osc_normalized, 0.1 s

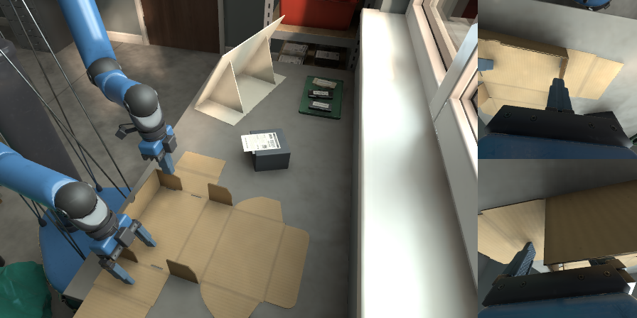R 552 -184 20, 43 8 -90, -17 98 0, 92. L 483 42 100, 14 2 -99, -18 98 -1, 0. Base. Camera 939 -392 738, -34 62 -71, 88 48 0

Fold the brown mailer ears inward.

[0.000, 0.000, 0.000, 0.000, 0.000, 0.000, -0.95, 0.124, 0.069, 0.009, 0.007, -0.013, -0.001, 1.00, 0.000, 0.000, 0.000]
